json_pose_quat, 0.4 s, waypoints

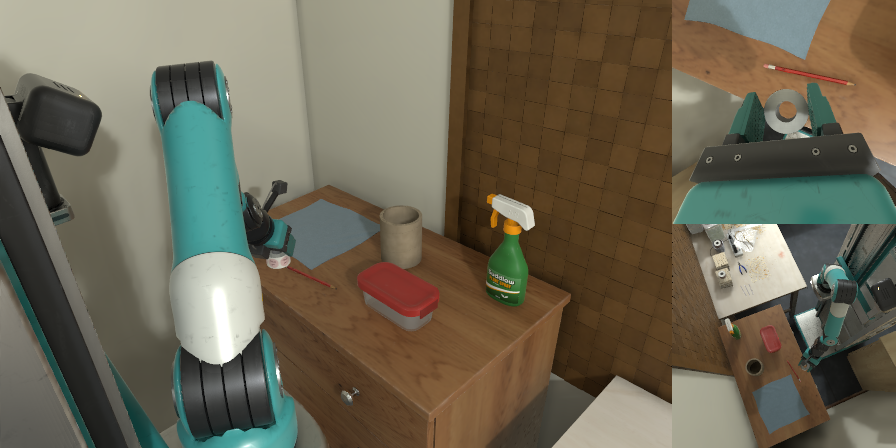R 557 307 114, 56 34 -75, 52 -86 0, 51. Camera 71 -523 698, 54 68 -50, 76 -65 -7
{"arm": {"position": [0.557, 0.307, 0.114], "rotation": [0.094, -0.902, -0.251, -0.337], "gripper": 0.051}}

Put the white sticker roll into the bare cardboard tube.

{"arm": {"position": [0.616, 0.286, 0.178], "rotation": [0.089, -0.906, -0.239, -0.339], "gripper": 0.041}}
